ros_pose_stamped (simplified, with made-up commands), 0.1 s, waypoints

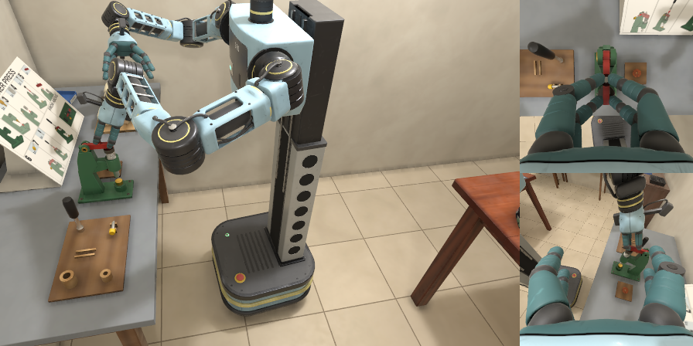R 421 -142 1102, -7 89 -46, 98 16 15, 112, tips 19 -66 131, 19 66 131, -19 66 131, -19 -66 131. L 516 30 984, 45 -6 -89, -11 -99 1, 2, tips 18 9 130, 19 -9 131, -19 -10 131, -19 10 131. Base. Camera 352 908 1574, -25 -71 -66, -95 30 4
right_pose: {position: {x: 0.4211, y: -0.1418, z: 1.1024}, orientation: {x: -0.524, y: -0.675, z: -0.385, w: 0.350}}
right_gripper: {position: 0.1117}
right_thumb: {thumb_x: 0.0186, thumb_y: -0.0658, thumb_z: 0.1312}
right_index: {index_x: 0.0186, index_y: 0.0657, index_z: 0.1312}
right_middle: {middle_x: -0.0186, middle_y: 0.0657, middle_z: 0.1312}
right_ring: {ring_x: -0.0186, ring_y: -0.0657, ring_z: 0.1312}
left_pose: {position: {x: 0.5160, y: 0.0297, z: 0.9835}, orientation: {x: 0.971, y: -0.051, z: 0.233, w: 0.018}}
left_gripper: {position: 0.0016}
left_thumb: {thumb_x: 0.0184, thumb_y: 0.0087, thumb_z: 0.1304}
left_index: {index_x: 0.0186, index_y: -0.0091, index_z: 0.1307}
left_middle: {middle_x: -0.0186, middle_y: -0.0104, middle_z: 0.1308}
left_ring: {ring_x: -0.0186, ring_y: 0.0102, ring_z: 0.1306}
base: {forward: 0.0000, left: 0.0000, turn_left: 0.000}

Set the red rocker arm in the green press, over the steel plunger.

right_pose: {position: {x: 0.4210, y: -0.1417, z: 1.1024}, orientation: {x: -0.524, y: -0.675, z: -0.385, w: 0.350}}
left_pose: {position: {x: 0.5158, y: 0.0296, z: 0.9832}, orientation: {x: 0.970, y: -0.051, z: 0.236, w: 0.021}}
left_gripper: {position: 0.0000}
left_thumb: {thumb_x: 0.0184, thumb_y: 0.0093, thumb_z: 0.1302}
left_index: {index_x: 0.0186, index_y: -0.0098, index_z: 0.1306}
left_middle: {middle_x: -0.0186, middle_y: -0.0111, middle_z: 0.1307}
left_ring: {ring_x: -0.0186, ring_y: 0.0108, ring_z: 0.1303}
base: {forward: 0.0002, left: 0.0002, turn_left: 0.000}
